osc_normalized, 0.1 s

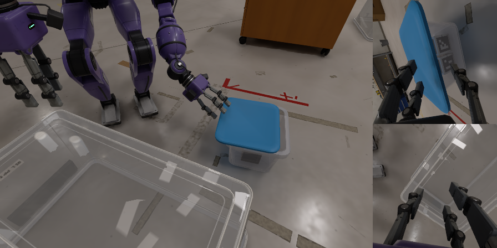R 506 -140 515, 0 0 -100, 95 -32 0, 49. L 379 369 191, 64 53 -56, -37 -42 -83, 67. Camera 965 32 782, -67 22 -71, 33 94 -2

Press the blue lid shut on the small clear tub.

[0.000, 0.000, 0.000, 0.000, 0.000, 0.000, 0.23, 0.027, 0.011, 0.009, -0.077, 0.081, 0.036, -0.10]
